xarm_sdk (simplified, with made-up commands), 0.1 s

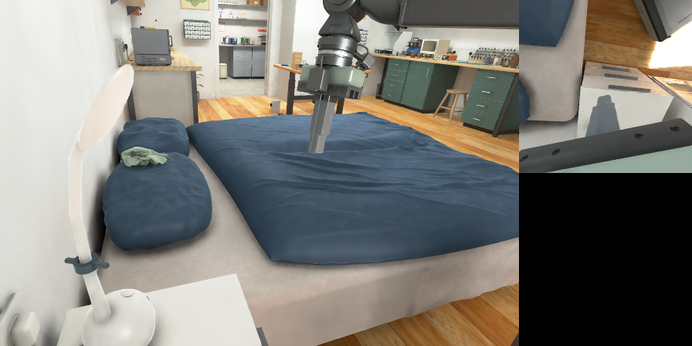R -7 -697 333, 23 -2 -97, 38 92 7, 0. Camera 520 -567 524, -82 -38 -43, -44 90 4
arm.set_servo_cartesian([-7.2, -696.6, 333.5, 175.8, 13.0, 156.6])
arm.set_gripper_position(0)

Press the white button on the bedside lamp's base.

arm.set_servo_cartesian([34.6, -732.6, 339.0, 173.6, 16.7, 149.6])
